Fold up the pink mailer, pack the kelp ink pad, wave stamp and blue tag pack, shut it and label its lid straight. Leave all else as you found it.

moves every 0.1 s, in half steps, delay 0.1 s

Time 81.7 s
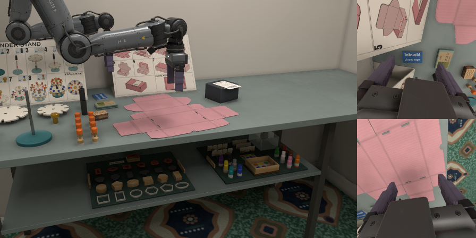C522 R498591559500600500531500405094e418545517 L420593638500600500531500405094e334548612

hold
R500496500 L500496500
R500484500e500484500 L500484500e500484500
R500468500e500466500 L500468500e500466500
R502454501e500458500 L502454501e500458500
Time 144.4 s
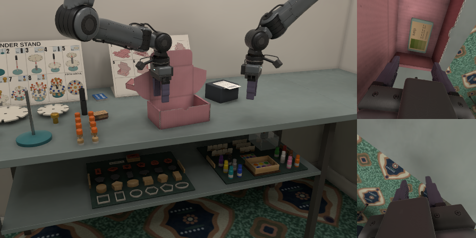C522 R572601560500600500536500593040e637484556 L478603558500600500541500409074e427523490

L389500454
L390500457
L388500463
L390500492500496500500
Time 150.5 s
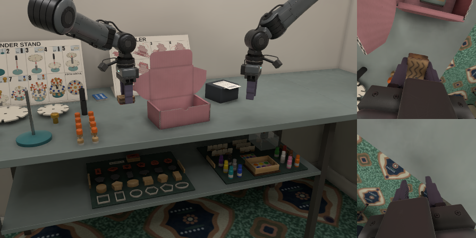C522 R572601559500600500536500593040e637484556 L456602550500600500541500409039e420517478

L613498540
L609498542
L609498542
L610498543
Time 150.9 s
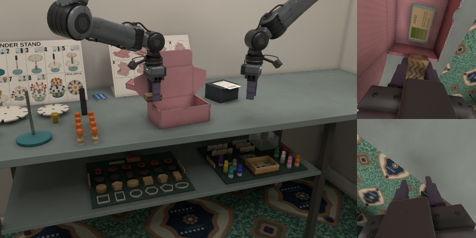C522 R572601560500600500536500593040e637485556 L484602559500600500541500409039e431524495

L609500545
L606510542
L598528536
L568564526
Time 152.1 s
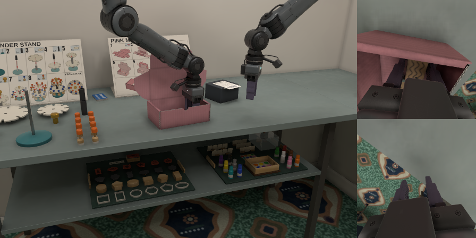C522 R572601560500600500536500593040e637484556 L515627571500600500541500409050e454525524

hold
hold
L501450498
L497400498
L476394489
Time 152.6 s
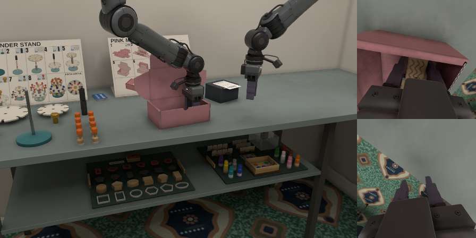C522 R572601560500600500536500593040e637484556 L515622571500600500541500409050e452525522

L452410481
L422446471
L399480461
L388496456
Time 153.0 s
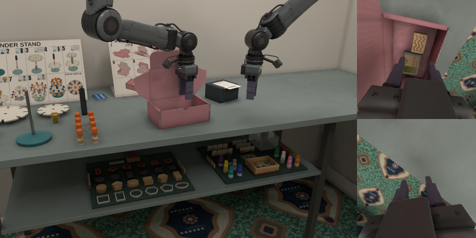C522 R572601560500600500536500593040e637484556 L502603566500600500541500409050e438526504

L390500457500500500521
L391502458
L390500457
L391500458499500502500
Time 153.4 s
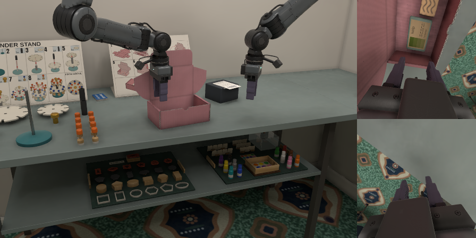C522 R572601560500600500536500593040e637484556 L478602556501600500541500409050e425521487

L392502461499498502500
L392500481500490500500
L394498508500478500500
L409498547500462500500
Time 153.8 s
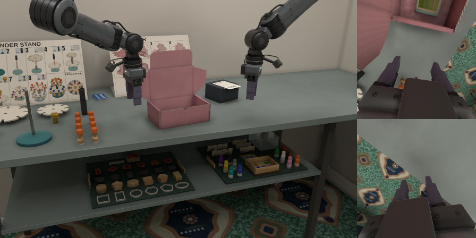C522 R572601560500600500536500593040e637484556 L456602550500600500544500410071e420517477

L427498580499448502500
L439496597499438502500
L445496603500430500500
L449496604500422500500
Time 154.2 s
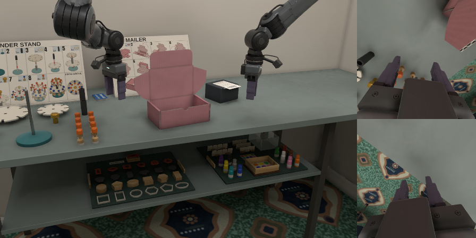C522 R572601560500600500536500593040e637484556 L439602565500600500574500432071e434523484

L453496602499414502500
L455496599500410503500
L457498597500408503500
L457498597500408503500
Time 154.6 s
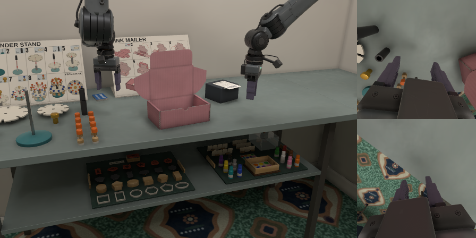C522 R572601560500600500536500593040e637484556 L428601587501600500600499490071e441527503

L460496590502416501500
L476496555502448501500
L492498517
hold
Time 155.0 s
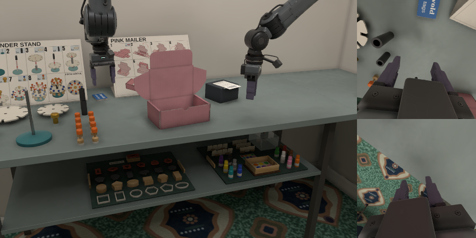C522 R572601560500600500536500593040e637484556 L420601605500600500588500547071e440526519

L500500500500500500500
hold
hold
B501500500
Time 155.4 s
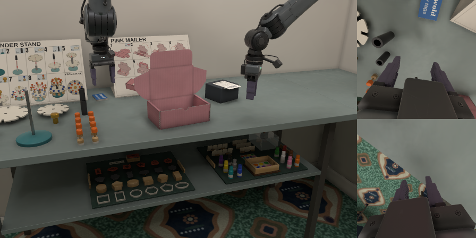C522 R572601560500600500536500593040e637484556 L420601605500600500588500548071e440525520

B509500501
B524500502
B539500502
B548501502
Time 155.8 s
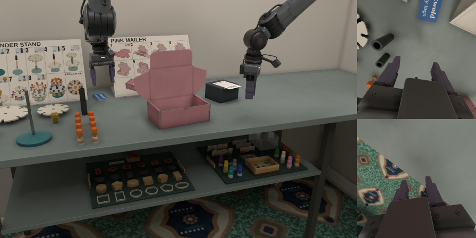C522 R570601566500600500535500594040e634484566 L417601610500600500588500548071e437525528

B549501502
B541501502
B528500502
B512500501
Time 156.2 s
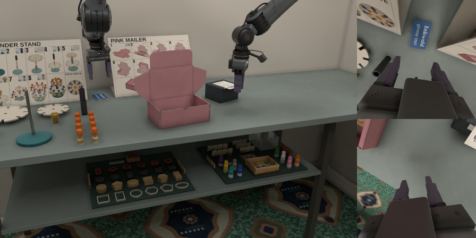C522 R563601585500600500535500594040e629484581 L410601628500600500588500548071e431525543

hold
hold
hold
hold
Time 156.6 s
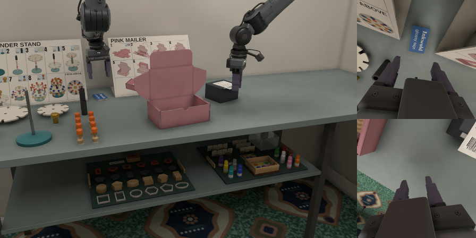C522 R562601587500600500535500594040e628485584 L409601630500600500588500548071e430525545

hold
hold
L500542503
L501582506
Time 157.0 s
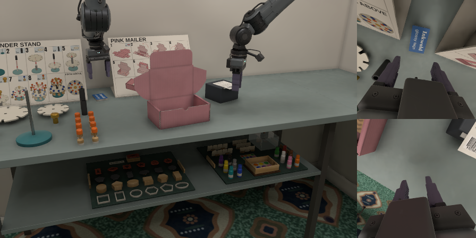C522 R562601587500600500535500594040e628484584 L409602630500600500588500548071e429525546

L498594506500502500500
L500586507
L499552504
L500516500
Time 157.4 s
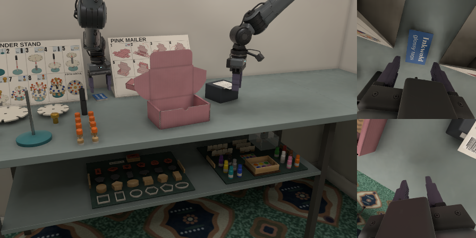C522 R562601587500600500535500594040e628484584 L409622632500600499588500547071e426523555

hold
hold
hold
hold
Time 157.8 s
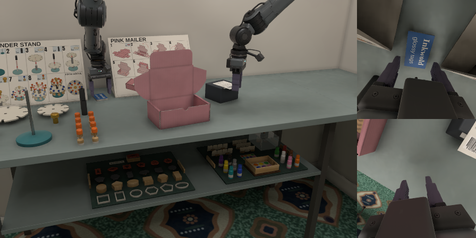C522 R562601587500600500535500594040e628484584 L409622632500600500588500547071e426523555

L500522500
L500540500500500500479
L502528501
hold
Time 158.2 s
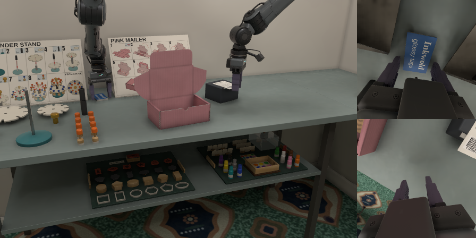C522 R562601587500600500535500594040e628484584 L409628632500600500588500548071e425521559

hold
hold
hold
L499496502
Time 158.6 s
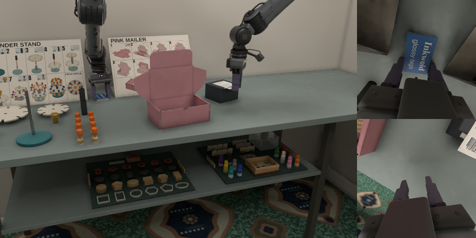C522 R562601587500600500535500594040e628484584 L409628632500600500588500547054e425521559

L499480502
L498458499500500500495
L500434493
L501418486
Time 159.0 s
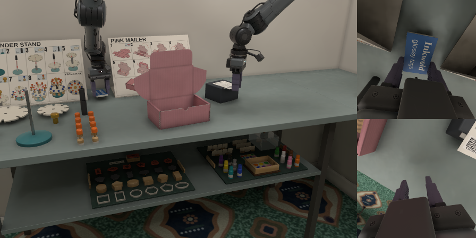C522 R562601587500600500535500594040e628484584 L409619631500600500588500547054e426524552

L502422464
L505434441
L505444424
L504454425
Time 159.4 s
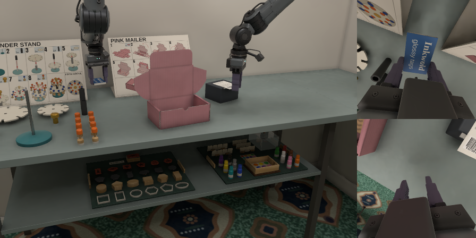C522 R562601587500600500535500594040e628485584 L410603620500600500588500547054e433527535

L502474454
L501492486
hold
hold
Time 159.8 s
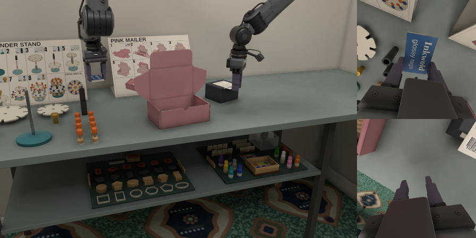C522 R562601587500600500535500594040e628484584 L410599614500600500588500547054e436527530

L501502498
hold
hold
L501502498
hold
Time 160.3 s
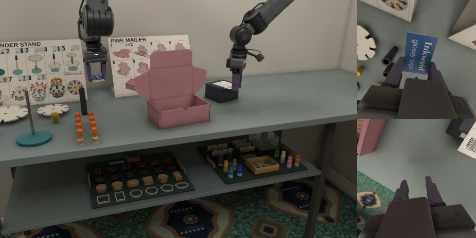C522 R562601587500600500535500594040e628484584 L410600614500600500588500547054e436527530

hold
hold
B497499500
B489498502
B478495504
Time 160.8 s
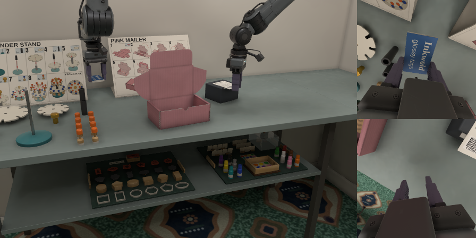C522 R562601587500600500535500594040e629484582 L411600613500600500588500548054e437527528

B466493506
B456490508
B449488509
B443487510
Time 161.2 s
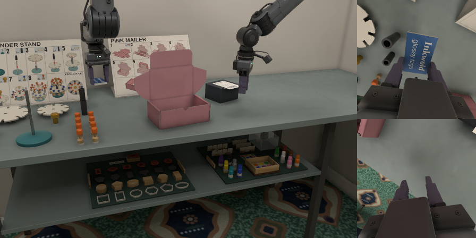C522 R569601576500600500533500594040e635485574 L417600600500600500587500549054e444527516

L502500501 B440487511
B439487511
B440487510
B443487510
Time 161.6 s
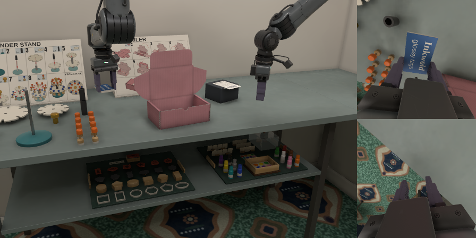C522 R582601555500600500530500595040e648485555 L430600574500600500586500552054e459527491

B449488509
B457490508
B466493506
B476495504
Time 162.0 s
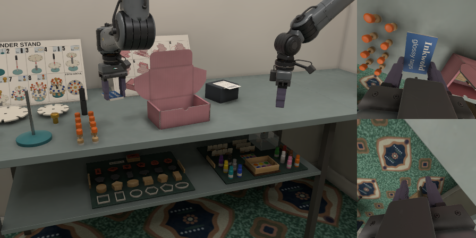C522 R595601537500600500527500596040e660484539 L442600552500600500584500554054e473527470

B488497502
hold
hold
hold
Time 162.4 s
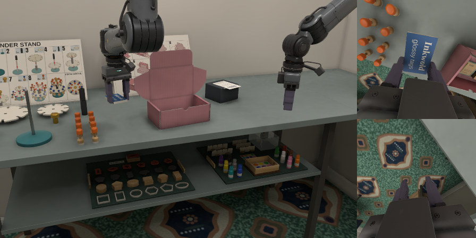C522 R598601532500600500526500596040e664484535 L445600545500600500584500555054e478527464

hold
hold
L500500500
hold
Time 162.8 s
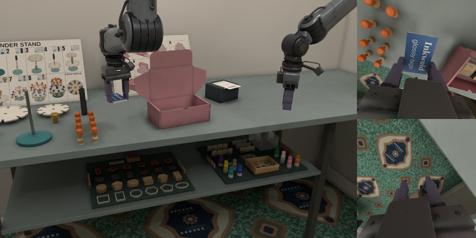C522 R598601532500600500526500596040e664484535 L445600546500600500584500555054e477527464

hold
L508500499500538500500
L520500497500578500500
L522502497500590500500
L522502497500590500500
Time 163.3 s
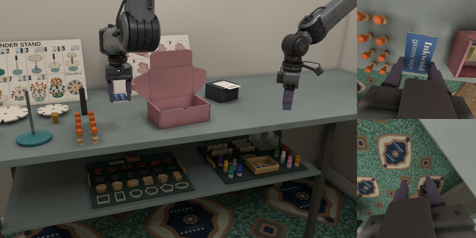C522 R598601532500600500526500596040e664484535 L448600545500600500599500511054e475527463

L527500500500590500500
L534500505500588500500
L552502517501586498500
L571502526500584497500
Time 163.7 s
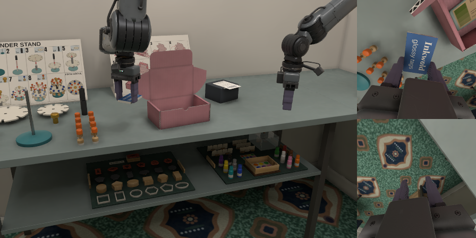C522 R598601532500600500526500596040e664484535 L455600546499600500588501452054e470526463

L588502539498566499500
L598504549500546500500
L601510551500538500500
L597520548501534498500
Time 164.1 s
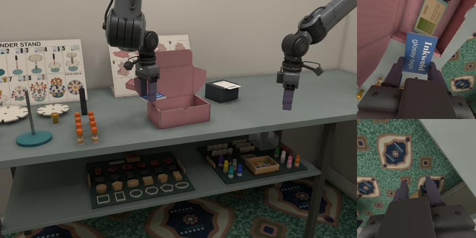C522 R598601532500600500526500596040e664485535 L475601555500600500557500418054e467526472

L575552537501526498500
L548584523501516498500
L520590510
L503576502500500500511
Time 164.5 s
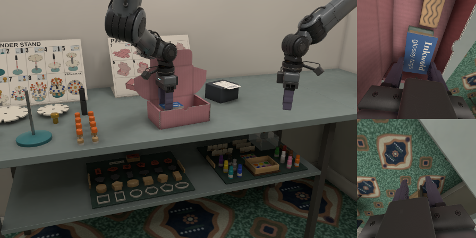C522 R598601532500600500526500596040e664485535 L489617562500600500541500409054e465523488

L498544499500500500500
hold
hold
hold
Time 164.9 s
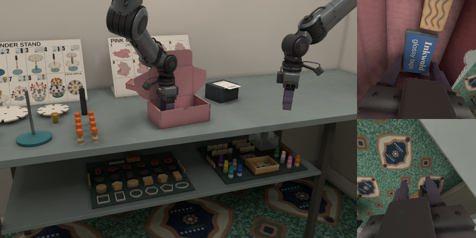C522 R598601532500600500526500596040e664484535 L489623562500600500541500409065e465522491

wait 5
L499500502
hold
L499498502
hold
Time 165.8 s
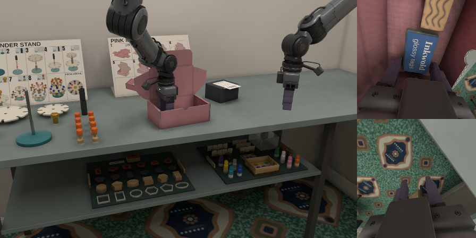C522 R598601532500600500526500596040e664484535 L489623563500600500541500409065e465522491

hold
R467492538500492500510 L501454498
R434486578500486500500 L502406497
R418482596500484500500 L491390496500498500500
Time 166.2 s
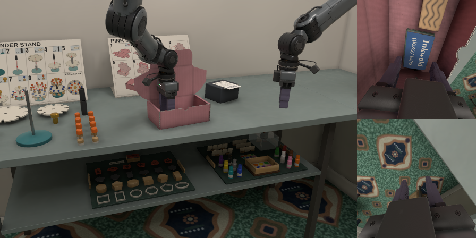C522 R593600538500600500522500597040e663486535 L490616562500600500541500409065e465523489

R423482592500482500500 L482398487500494500485
R427482590500482500500 L457426467500486500500
R425482589498482499500 L426456449499478502500
R421482588498482499500 L410474440499474502500
